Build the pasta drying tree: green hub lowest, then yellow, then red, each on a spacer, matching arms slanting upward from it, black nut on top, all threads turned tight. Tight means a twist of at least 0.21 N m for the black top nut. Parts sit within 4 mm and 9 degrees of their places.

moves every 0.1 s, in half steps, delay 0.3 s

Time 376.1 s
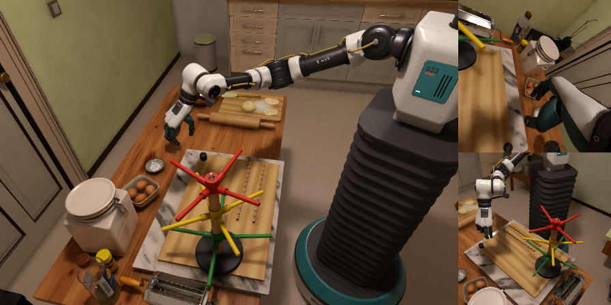C543 R457673452506599513419513442044t515517624i523576626m506577626r490540566l479539560e544635496

R524588567497502503500
R524588567495502504500
R524588567493502504500
R522586565490500504500
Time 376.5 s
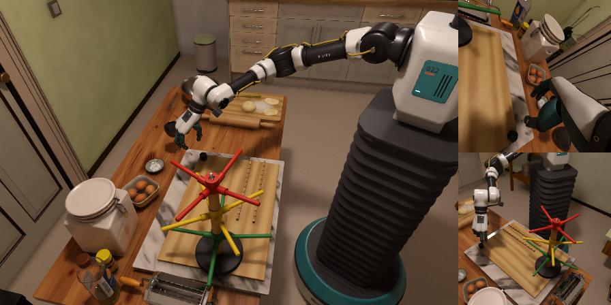C543 R460692466504599513417511445044t515517624i523576626m506577626r490540566l479539560e549631511

R516576561488498505500
R512564550487498503500
R508540533490500504500
R503520516494500502500
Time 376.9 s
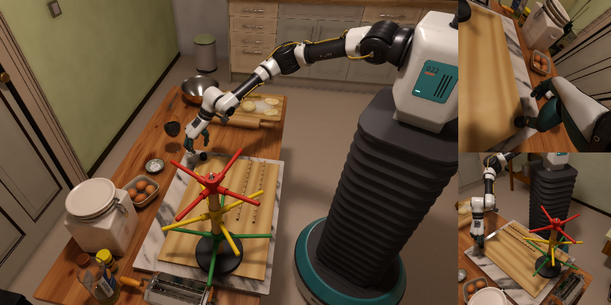C543 R464711480502600508417506445044t515517624i523576626m506577626r490540566l479539560e554632516

R502506506497498500500
hold
R503494497500500500500
hold
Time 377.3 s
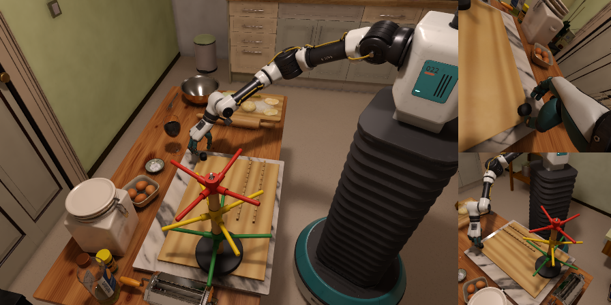C543 R465721488500600500417500444044t515517624i523576626m506577626r490540566l479539560e556637515

hold
hold
hold
R503496497
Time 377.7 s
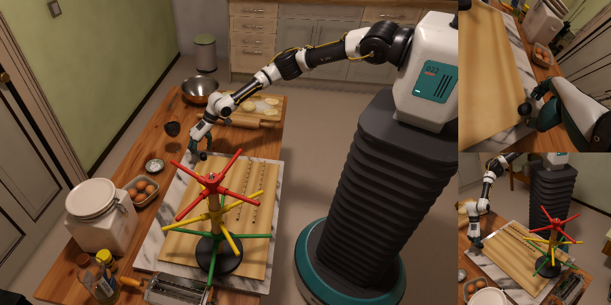C543 R465722488500600499417500444044t515517624i523576626m506577626r490540566l479539560e556637515

R503498497
R505508496
R505520496
R506528498501500502500
R505528496
R503520497
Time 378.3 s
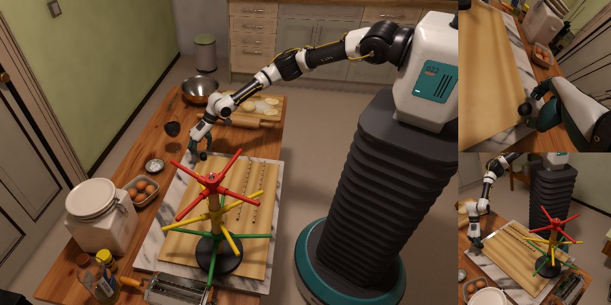C543 R465723488500600499417500444044t515517624i523576626m506577626r490540566l479539560e556638514

R503512497
R504506499
hold
hold
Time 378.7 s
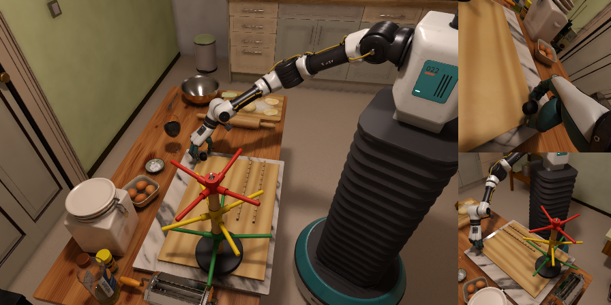C543 R465729488500600500417500444044t515517624i523576626m506577626r490540566l479539560e556643509

hold
hold
R505494496
R503492495
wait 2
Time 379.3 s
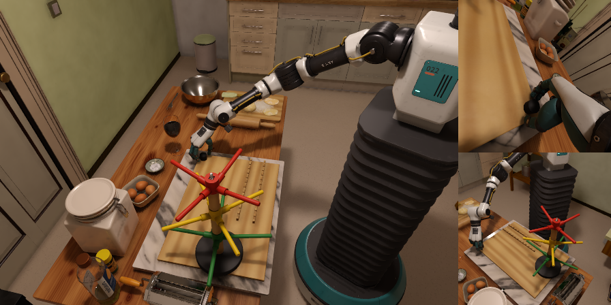C543 R465730488500600500417500444044t515517624i523576626m506577626r490540566l479539560e556644508

hold
Rt500506500i500494500m500494500
hold
Rt500506500i500493500m500494500
Rt500505500i500493500m500494500
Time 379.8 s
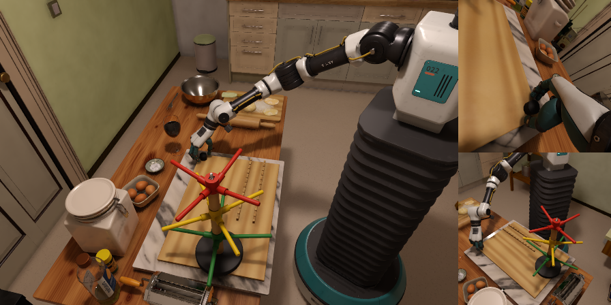C543 R465730487500600500417500444043t515517624i523576626m506576626r490540566l479539560e556644508

Rt500504500i500493500m500494500
Rt499504500i500493500m500494500
Rt500500499i500498499m500494499
Rt500505499i500496499m500498499
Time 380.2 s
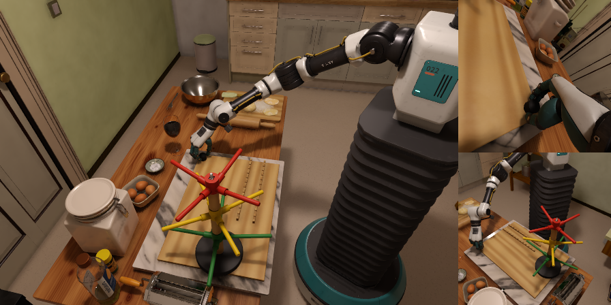C543 R465730487500600500417500444028t515525625i524567626m506568626r490540566l479539560e556644508

Rt501511497i499495498m500497498r500500498l500500498
Rt502517496i499493498m500496498r500500497l501500497
R503488497m500495498
R503478497t502514497r500500497l501501497
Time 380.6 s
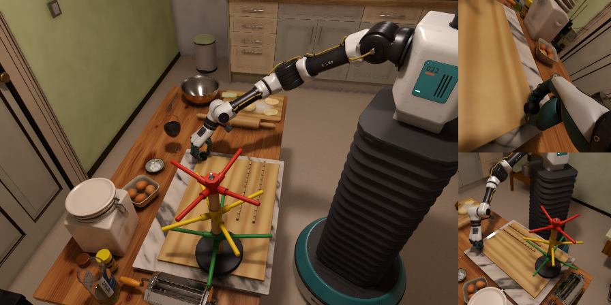C543 R465730487500600500417500444026t515524624i524564626m506565626r490540566l479539560e556644508

R504476499i499492498m500494498r500500497
R506484498l500500498
Rr500500497l500500498
hold
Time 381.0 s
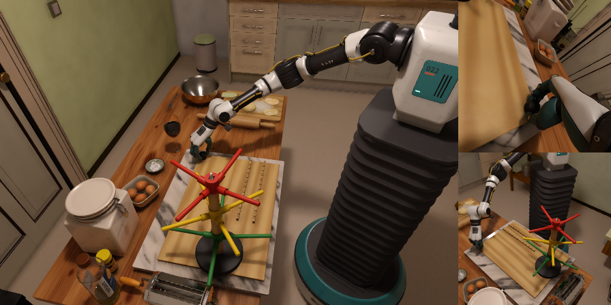C543 R465728487500600500417500444024t515526624i524564626m506565625r490540562l479540556e556643510

R502494499r500501497l500501498
hold
R503492497
R503476492502498499500r499501498l500501498
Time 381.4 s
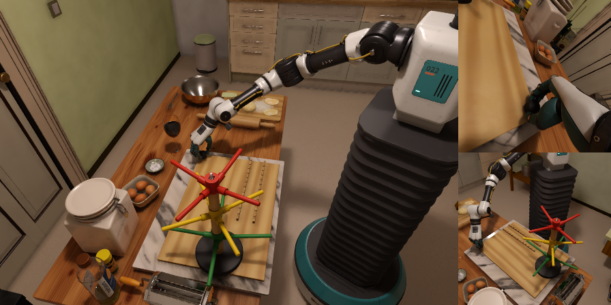C543 R466727487500600500417500444024t515525624i524564626m506565625r491540559l479540554e557642511

R503458482502492496500
R503440461502488496500
R503432439503484495500r500502499
R505426424503482495500
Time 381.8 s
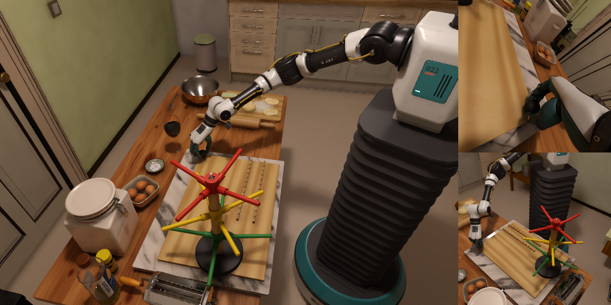C543 R465724486500600500418500443024t515525624i524564626m506565625r490541557l479541551e556641512

R507422417500482494500
R510422414500482494500
R513422414500482497500
R516422415499484498500
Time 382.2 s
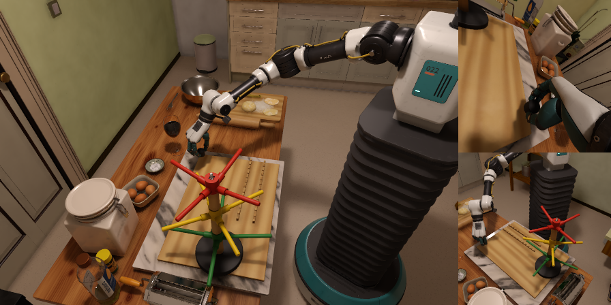C543 R466711474504600502425504434024t515525624i524564626m506565625r490543555l478541551e553634514

R519422418499484498500
R520422419499484498500
R520420419499484498500
R521420421499484498500
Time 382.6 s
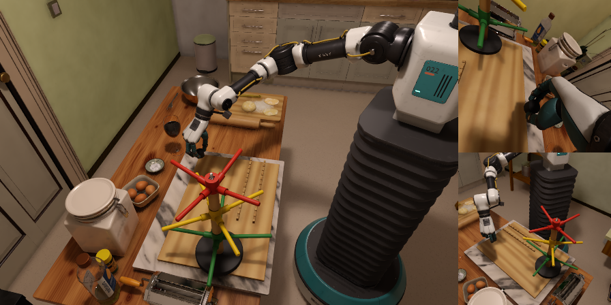C543 R468696456506600503434506425024t515525624i524564626m506565625r490543555l478541551e550630513

R521420421499484498500
R523420419499486498500
R523420419497486500500
R524420421498486501500t503514497
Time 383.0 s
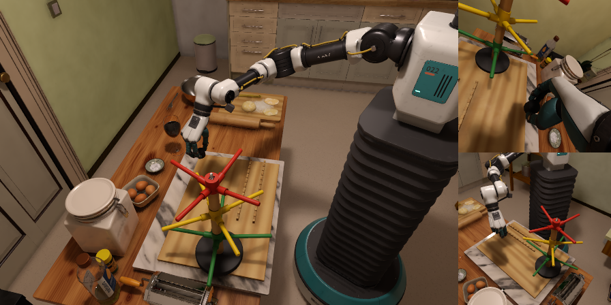C543 R472680440506600503443506418024t515526624i524564626m506565625r490543555l478541551e547631507

R524420424498484501500
R525420422498484501500
R524420421498486501500
R524422421498486501500
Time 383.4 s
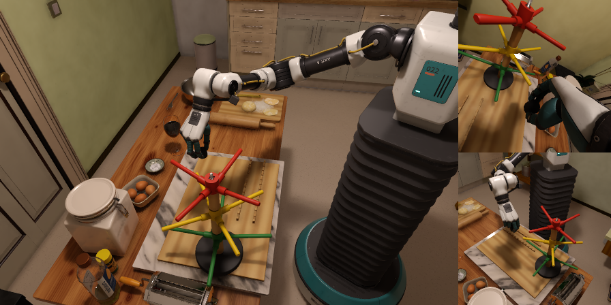C543 R476664424506600502452505412024t516526624i524564626m506565625r490543555l478541551e544637494

R526422420498486501500
R526424420498486501500
R526424417497486503500
R524428415498484504500
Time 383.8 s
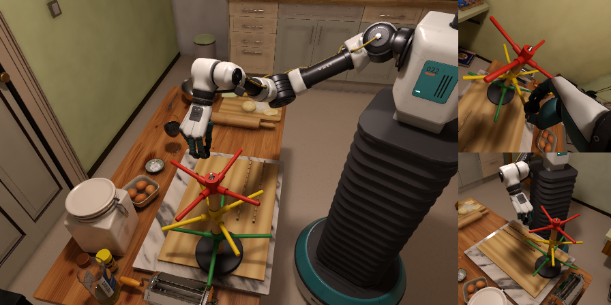C543 R480648407505600502462503408024t516526624i524564626m506565625r490543555l478541551e541640472

R523434414498484504500
R523448414498486504500
R523464419498486504500
R517486440498490504500
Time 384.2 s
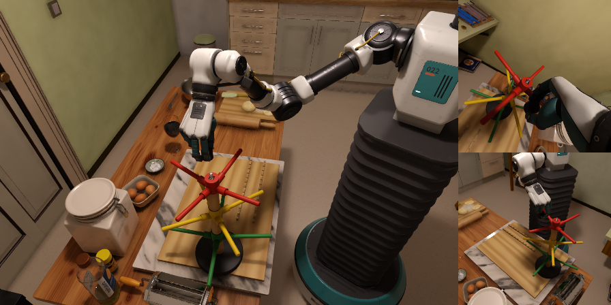C543 R484634390503600501472501404024t516526624i524564626m506565625r490543555l478541551e541634448

R510500462497494503500
R506506482
R505500493
R504498499
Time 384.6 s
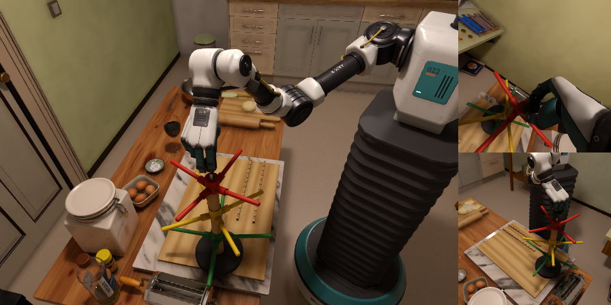C543 R487628375500600500480500402024t516526624i524564626m506565625r490543555l478541551e544627432

hold
hold
hold
hold
hold
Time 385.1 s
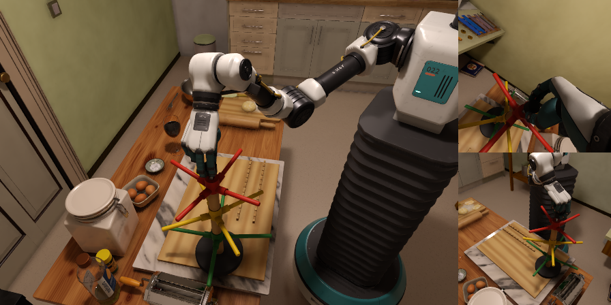C543 R488629373500600499481499402024t516526624i524564626m506565625r490543555l478541551e545627430

hold
R504498505
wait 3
R504500502
R503506503
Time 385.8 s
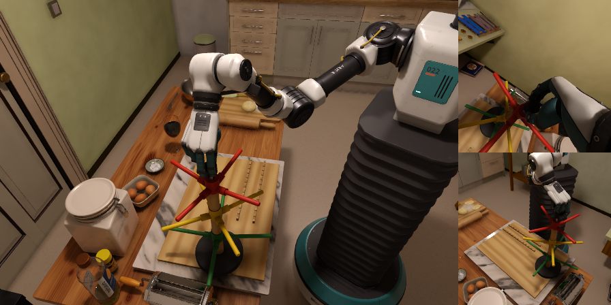C543 R488630374500600499481499402024t516526624i524564626m506565625r490543555l478541551e545627431

R501510504
R501510502
R503510500500498497500t501514497m500495498
R504510499
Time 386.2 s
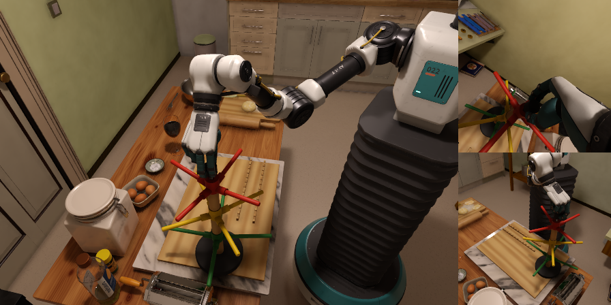C543 R487631374500600499481499402024t516526624i524564626m506565625r490543555l478541551e545628431

R503508500500500500500
R504506502
R504502502
hold
